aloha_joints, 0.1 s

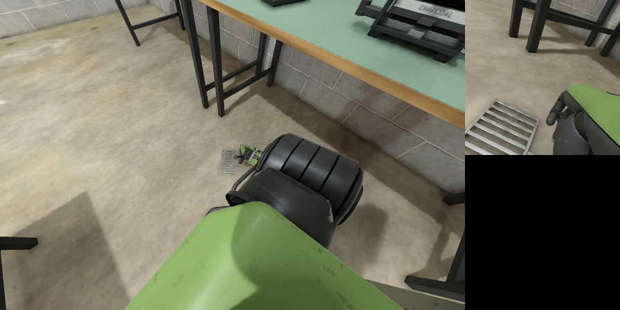R joints -9 28 60 -21 71, 370 -457 74, 21 15 -97, 59 -81 0, 29, tips 16 17 107, 16 78 108, 7 43 74, -10 40 66. Torso joints 198. Base. Head -50 60. Camera 93 -52 937, 32 -39 -86, -77 -64 0
[-0.156, 0.494, 1.043, -0.359, 1.242, 0.30, 0.016, 0.017, 0.107, 0.016, 0.078, 0.108, 0.007, 0.043, 0.074, -0.010, 0.040, 0.066, 0.198, 0.000, 0.000, 0.000, -0.880, 1.044]

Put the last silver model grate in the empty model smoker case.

[-0.174, 0.504, 1.084, -0.385, 1.255, 0.30, 0.015, 0.016, 0.106, 0.016, 0.078, 0.108, 0.007, 0.043, 0.075, -0.010, 0.041, 0.066, 0.173, 0.000, 0.000, 0.000, -0.878, 1.046]
